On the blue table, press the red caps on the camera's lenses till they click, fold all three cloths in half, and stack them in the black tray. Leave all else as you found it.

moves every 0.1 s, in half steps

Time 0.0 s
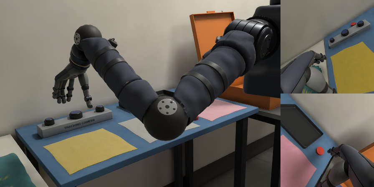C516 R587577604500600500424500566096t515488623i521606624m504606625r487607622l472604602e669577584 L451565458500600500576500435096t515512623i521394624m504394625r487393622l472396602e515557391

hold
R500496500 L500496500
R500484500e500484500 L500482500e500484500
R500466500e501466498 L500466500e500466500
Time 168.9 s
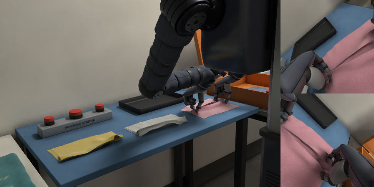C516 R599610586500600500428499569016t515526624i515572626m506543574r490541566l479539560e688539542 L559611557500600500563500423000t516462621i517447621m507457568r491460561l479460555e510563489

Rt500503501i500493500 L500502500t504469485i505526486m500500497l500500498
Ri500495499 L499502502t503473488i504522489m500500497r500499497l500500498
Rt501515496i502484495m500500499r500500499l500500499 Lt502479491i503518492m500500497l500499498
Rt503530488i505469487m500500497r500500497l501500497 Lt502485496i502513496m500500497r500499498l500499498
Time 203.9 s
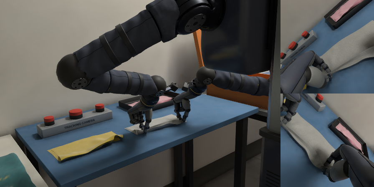C516 R541611529500600500430500572000t515538623i517553624m507545564r490541557l478541551e637579525 L500610504500600500561500420000t516462623i517447624m506455563r490457556l478459551e459536431

R500482500r499502499 L500482500
R498468499t501513495 L502468501
R498456499e484498511 L502458501e492482505
R498458499e484498511 L503458499
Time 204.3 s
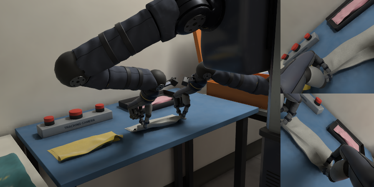C516 R541604529500600500430500572000t515538623i517553624m507545563r490543556l478542551e635579526 L500604504500600500561500420000t516462623i517446624m506455563r490457556l478459551e458534431

R498468499e487498506 L502468501
R500480500 L502480501
hold
hold
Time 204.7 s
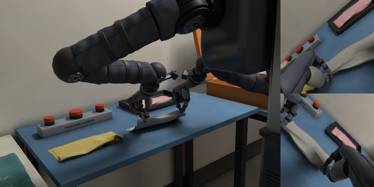C516 R541599529500600500430500572000t515538623i517553624m507545563r490543556l478542551e633579527 L501599504500600500561500420000t516462623i517446624m506455563r490457556l478459551e457532431

L500500500
hold
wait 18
R493482510 L495484508
R487464520 L488464518
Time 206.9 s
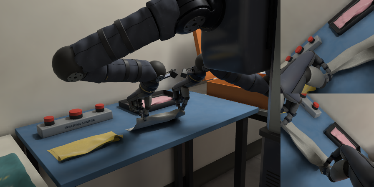C516 R540597530500600500430500572000t515538623i517553624m507545563r490543556l478542551e632579528 L500596506500600500561500420000t516462623i517446624m506455563r490457556l478459551e457531432

R481444533 L480444530
R476430544 L475430539
R472424554 L475426546502500501500
R475428560502500501500e450474551 L477430554
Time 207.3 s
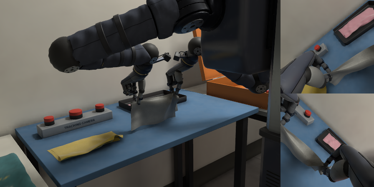C516 R534582541500600500430499572000t515538623i517553624m507545563r490543556l478542551e621576534 L495582515500600501561501420000t516462623i517446624m506455563r490457556l478459551e454526435

R479440570505500503500e470466561 L480440564503500502500e492478549
R484456580507500504500e487468556 L484454573506498506500e496486557
R489472591508498505500 L491470584507498507500e505500570
R493482596510498507500 L494482594510498507500e510508573
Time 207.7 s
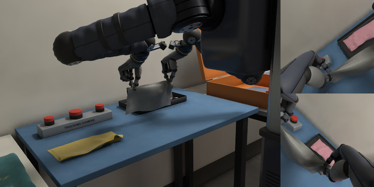C516 R531573559496600506430493571000t515538623i517553624m507545563r490543556l478542551e617570546 L491573532496600505561507421000t516462623i517446624m506455563r490457556l478459551e454523447

R495492599512498508500 L496492598512498508500e516512575
R496496605512498510500 L499496602513498509500e520516572
R498498606512498510500 L499498602513498509500e526514574
R498500606513498509500 L499500602513498509500e528512571
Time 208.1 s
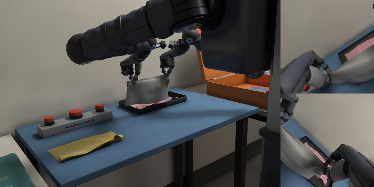C516 R529572583490598514429483569000t515538623i517553624m507545563r490543556l478542551e623565553 L490572555490599514562517423000t516462623i517446624m506455563r490457556l478459551e458525464

R496500605513498509500 L499500602515498510500e533510571
R496500605512498510500 L498500603515498510500
R496500605512498510500 L498500603513498509500
R496502602513498509500 L497502600513498509500
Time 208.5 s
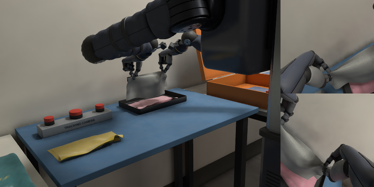C516 R528572607483596523430472565000t515538623i517553624m507545563r490543556l478542551e626561558 L489571578483596523562528426000t516461623i517446624m506455563r490457556l478459551e466528480

R487504594513498509500 L488504592513500509500e539504554
R478510586513500509500 L479510584513500509500e534502543
R468516575512500508500 L468514575513500509500e533506538
R460520565512500508500 L460520565512500508500e529510528
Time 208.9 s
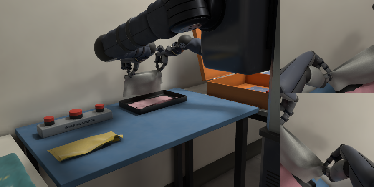C516 R523574625478593531431463562000t515538623i517553624m507545563r490543556l478542551e622557562 L484573597477592531560538430000t516461623i517446624m506455563r490457556l478459551e474528490

R459522557510500507500 L460524555510500507500e527510525
R465526544507500507500 L466526545508500505500e526510522
R479532525507500504500 L480530527507500504500
R492538505 L493536507
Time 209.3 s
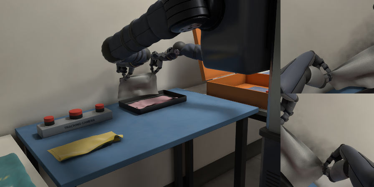C516 R516580634475590535433457560000t515538623i517553624m507545563r490543556l478542551e614555562 L478580605474590535559543432000t515461623i517446624m506455563r490457556l478459551e480530495

R504538491 L504540491
R510536480500500500500 L512536482500500500500
R520534473497500498500 L520536473497500498500
R526532464495500497500 L526532464496500495500
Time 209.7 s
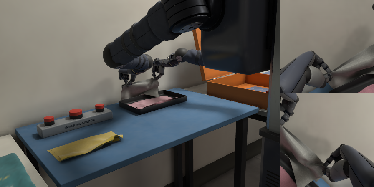C516 R520588629475591534432459561000t515538623i517553624m507545563r490543556l478542551e617559559 L481588601475591534559542431000t515461623i517446624m506455563r490457556l478459551e481535493

R528532461495500497500 L529530459493500496500e489512481
R529530459493500496500 L526528460493500496500e489508484
R528528461493500496500 L528530461493500496500e492512483
R528530461493500496500 L528532461493500496500e495516482
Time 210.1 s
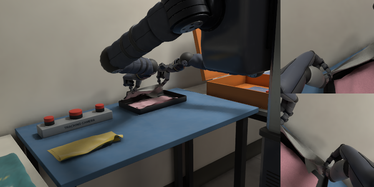C516 R526594620478593530431463563000t515538623i517553624m507545563r490543556l478542551e624564555 L487594592478593530560537429000t515461623i517446624m506455563r490457556l478459551e479538489

R528532461492500495500 L528530461492500495500e495514482
R528530461490500493500 L528530461492500495500e495512485
R527528462490500493500 L528528461492500495500
R526526464493500493500 L527526462491500492500
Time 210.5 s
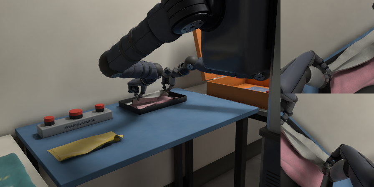C516 R532601612483596524430471565000t515538623i517553624m507545563r490543556l478542551e630567551 L494601583482595524562530427000t515461623i517446624m506455563r490457556l478459551e478541486

R524524466493500493500 L524524466493500493500
R523520467493498496500 L523520467493500496500
R521516471495498497500 L521516471493500496500
R518514476495500497500 L517512478495500497500
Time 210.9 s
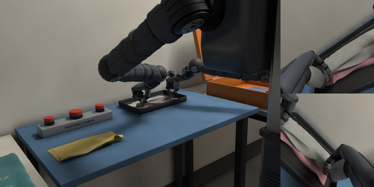C516 R537605605486597520428476565000t515538623i517553624m507545563r490543556l478542551e635569548 L499605576486597519563524426000t516461623i517446624m506455563r490457556l478459551e477544483

R509508487 L509506487
R502502497498500499500 L503502495498500499500
hold
hold
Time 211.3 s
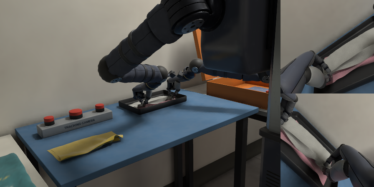C516 R538606604486597518428477566000t515538623i517553624m507545563r490543556l478542551e636569547 L500606575487597518563522426000t516461623i517446624m506455563r490457556l478459551e477545482

hold
Rt502511496i502490496m500500501r500500501l500499501 L500500500t501488496i502510496m500500501r500500501
Rt501503499i500499499m500500504r500499502l500500503 Lt500497499i500502499m500499504r499500503l501501504
Rt501495501i499508501m500499509r500498506l501498506 Lt500506501i499493501m500501508r500502508l501502507
Rt500492501i498510501m499499509r500498508l501498507 Lt499508501i498491501m500501509r500503508
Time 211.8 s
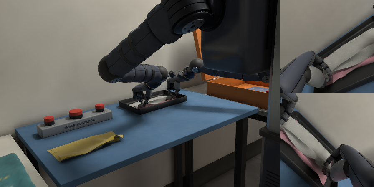C516 R538606604486597518428477566000t515538623i516555624m507544567r490541559l478541554e636569547 L500606575487597518563522426000t515462623i517445624m506455567r490458560l479460555e477545482

Rt500491502i498510502r500499507 Lt499509501i498490501r500502506l500501504
Rt499495501i499505501m500500503l501499503 Lt500505501i499495501m500501504
Rt500499500r500500502 Li500499500m500500502l500500502
Rm500500501 Li500499500r500500501
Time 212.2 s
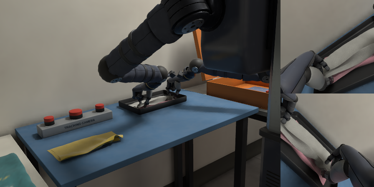C516 R538606604486597518428477566008t515530625i515563625m506544574r490540565l479539559e636569547 L500606575487597518563522426009t515470625i515436626m506457574r490460565l479461559e477545482

Rt500496500i500505500 L500498500t500504500i500496500
R501496498t500498500i500502500 L501496498t500501500i500498500
R501494498t500492500i500507500 L501494498t500507500i500493500
R502494497 L501494498
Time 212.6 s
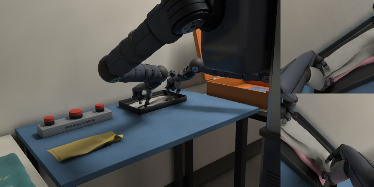C516 R538605604486597518428477566013t515527624i515567625m506544574r490540566l479539560e636569547 L500605575487597518563522426014t515473625i515433625m506456575r490460566l479461560e477545482

R501494498t500495500 L501494498
hold
hold
hold
R501498498 L501498498
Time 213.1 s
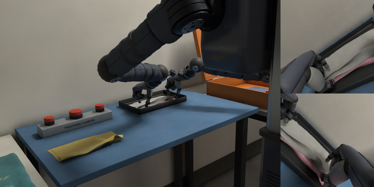C516 R538605603486597518428477566020t515522624i515571625m506544574r490540566l479539560e637569547 L500604574487597518563522426021t515478625i515428625m506456575r490460566l479461560e477544482

R504486493e511494505 L504484493502500501500e493490500
R511470486502500501500 L510468485e488486497
R517460478 L518458476e487486494
R522458469 L523454467e485488493
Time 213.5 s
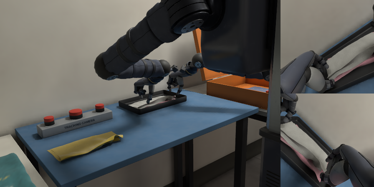C516 R541598600486597519428476566020t515522624i515571625m506544574r490540566l479539560e640568548 L503597570486597519563523426021t515478625i515428625m506456575r490460566l479461560e475542481

R530450457497500498500 L532448454497500498500e484486492
R538444446495500497500 L540442442495500497500
R542442442495500497500 L540438438495500497500
R544446436492500495500 L533444434493500496500
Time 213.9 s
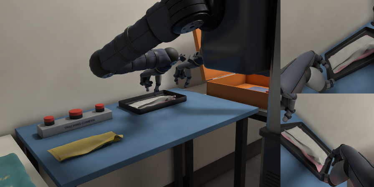C516 R550586588488598516428480566020t515522624i515571625m506544574r490540566l479539560e648567547 L511584558489598517563520425021t515478625i515428625m506456575r490460566l479461560e471540478

R543456433488502492500 L513456428489502495500e477484476
R541470429486504489500 L495472423487504494500e467482459
R536486433484504487500 L471490419487504491500e457480437
R532500440483504489500 L454502416487504491500e454480416
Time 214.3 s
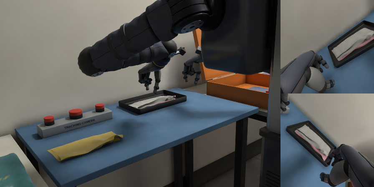C516 R559580573495600507429492570020t515522624i515571625m506544574r490540566l479539560e653566546 L509580540494599508562510422021t515478625i515428625m506456575r490460566l479461560e464536469

R523504453485504490500 L451504421487504491500e458476411
R516504468489504491500 L459506431488502492500e467476419
R508504484 L468506451492502495500e478478438
L477504469493502496500
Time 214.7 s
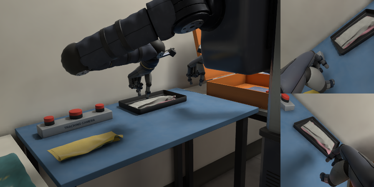C516 R562581566500600501430499572020t515522624i515571625m506544574r490540566l479539560e653566544 L501581526499600501561501421021t515478625i515428625m506456575r490460566l479461560e457531451

L489502484
hold
hold
hold
R491504513t501498500i500502500 L501504517t500499500i500501500
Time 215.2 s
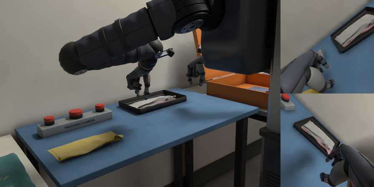C516 R562581567500600500430500572020t515522624i515571625m506544574r490540566l479539560e653567544 L500581525500600500561500420021t515478625i515428625m506456575r490460566l479461560e456530449

R482510529 L499510538498498499500
R472516544500498500500t500498500 L499518557
R463520557 L498524573497498498500
R458524566499498502500 L501526584497498498500
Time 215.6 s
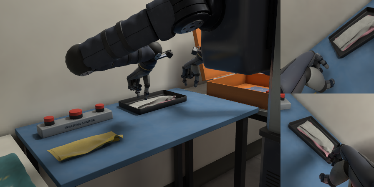C516 R556584576500600500430500571023t515520624i515573625m506544574r490540566l479539560e647566547 L500585536501600498562498421019t515477625i515429625m506456575r490460566l479461560e459533458

R454526571499496502500 L499528590497498498500e527510570
R455526573 L500528593497498498500e531508570
R455524573502498501500 L500528593497498498500e536508569
R454524571502498501500 L499528590499496497500e539508565
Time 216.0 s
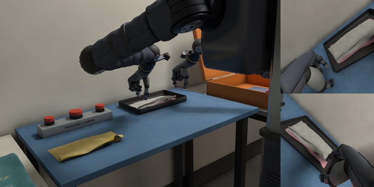C516 R546590591500600500428500569023t515520624i515573625m506544574r490540566l479539560e637565552 L500591557503600495563494422019t515477625i515429625m506456575r490460566l479461560e466535474

R458524566502498501500 L499528583499496497500
R467526550502498501500 L501528565498498499500
R477526535 L501528546
R486526522 L499528528500500500500
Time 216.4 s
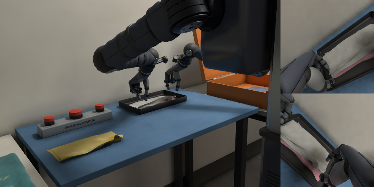C516 R538596603500600500427500568023t515520624i515573625m506544574r490540566l479539560e629563555 L500598572505600493564491424019t515477625i515429625m506456575r490460566l479461560e474537485

R492526512 L499528513
R495530504 L500530507
R497532501 L500532504
R499532502 L501530503
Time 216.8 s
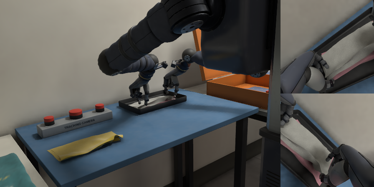C516 R537603605500600500427500568023t515520624i515573625m506544574r490540566l479539560e627564554 L499604574505600493564491424019t515477625i515429625m506456575r490460566l479461560e477540486

R500526500 L500526500
R501516498 L501516498
R500504500
hold
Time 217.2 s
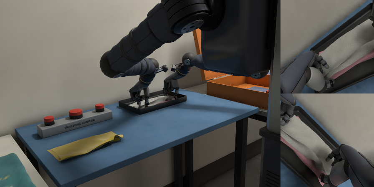C516 R537606605500600500427499568023t515520624i515573625m506544574r490540566l479539560e627565553 L499608574505600493564492424019t515477625i515429625m506456575r490460566l479461560e479542486

Li499501500
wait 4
L496496502
L494494506
L495496508
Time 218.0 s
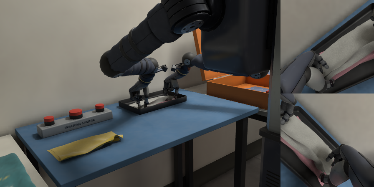C516 R537606605500600500427499568023t515520624i515573625m506544574r490540566l479539560e627565553 L499607575505600493564492424019t515477625i515430625m507456575r490460566l479461560e478541486

R500502500 L496500509
L497504505
Rt500505500i500496500 L499508502t500496500i500504500
Rt500506499i500494499 L498508503t501488498i502511498m500500499r500500499l500500499
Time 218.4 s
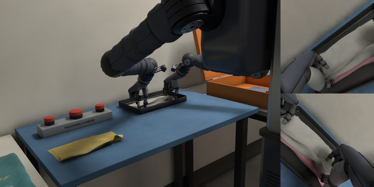C516 R537607605500600500427499568022t515521624i515572625m506544574r490540566l479539560e627565553 L498608576505600493564492424018t515476625i515431625m507456575r490460566l479461560e479541487

Rt502518496i502483496m500500497r500500497l500500498 L496504507t502472491i504526491m500500497r500500497l500500497
Rt500504500i500496500m500499500r501500500l500500501 L495504508t505459481i508538481l501500497e502494508
R499502502i499500501m500500501r500500501 L495502508t505464480i507533481m500500497r500500497
R499500502t499497502i499502502l500500501 L497500505m500500497r500500497l501499498
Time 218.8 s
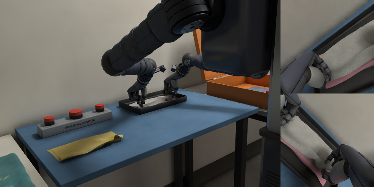C516 R537607605500600500427500568009t516530624i516564625m506543574r490540565l479539560e627565553 L497609578505600493564491424000t516456620i517450620m507456571r490460563l479461557e480541489

Rt499501501i499498501 L496500502t505472483m500500497l501500498
Rt500503499i500496499 L497498501t505474486i505524486m500500497r500500497l500500498
Rt502522493i503479492m500500498r500500498l500500498 Lt505478489i504521489m500500497r500500497l500500498
Rt500502500i500499500m500500499r501500500l501500500 Lt504482492i503517492m500500497l500500498
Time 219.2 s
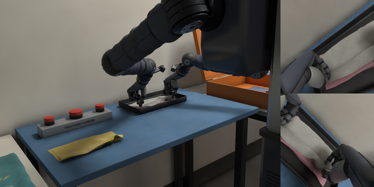C516 R537607605500600500427500568001t516535623i516557623m506544574r490540566l479539559e627565553 L496608578505600493564491424000t514456620i517449621m507456568r490460560l479460554e480541489

Rt500508498i501493498m500500499r500500499l500500499 Lt501511504i498490504m500501507r500500505l500501504
Rt502516494i503484494m500500497r500500497l501500498
Rt503524489i505476488
Ri504477488m500500497r500500497l501501497 Lr500500502l500500502
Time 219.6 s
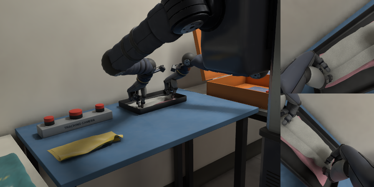C516 R537607605500600500427499568000t516539622i517554623m506544571r490540563l479539557e627565553 L497608578505600493564492424002t514466624i516441625m507457574r490460564l479461558e480541489

Rt502524489i504477488m500500497r500500497 Li499497501r500500502
Rm500500497l500500498 Li499497501
Rt502523490i504477489m500500497r500500497l500500498 Lt500498500i499499501
Rt502517493i503482492m500500497l500500498 Lt500495500i500504500
Rt502516494i503483493m500500497r500501497l500501498
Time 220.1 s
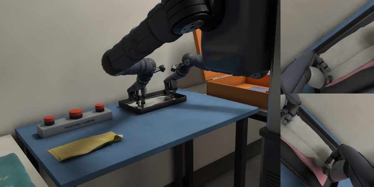C516 R537607605499600500427499568000t516539623i518554624m506544567r490540559l479540554e627565553 L497608578505600493564492424001t515465624i516441626m507457574r490460566l478461559e480540489

Rt501515494i502484493m500500497l500501498 Lt501496500i501506500
Rt499515495i499485494l500501498 Lt500496500
Rm500501498r499501499 Lt500496500i501505500
Rt499514495i499486494l500501499 Lt500496500i501506499
